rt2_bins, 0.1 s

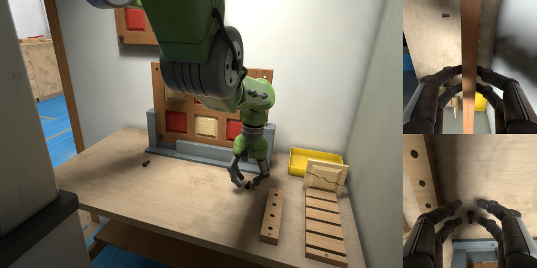R 411 -245 43, 0 0 -100, 0 100 0, 24, tips 19 -20 146, 18 20 147, -18 21 146, -18 -21 146. L 573 -65 321, -1 0 -100, 100 -1 -1, 16, tips 18 15 145, 18 -17 145, -18 -17 146, -18 15 146. Base. Camera -221 -331 470, 86 31 -41, 34 -94 1

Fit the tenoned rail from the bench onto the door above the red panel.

0 128 128 128 128 128 128 206 128 128 128 128 128 128 128 128 128 128 128 128 128 128 128 128 128 128 224 128 130 128 128 126 128 128 126 128 128 130 128 128 128 128
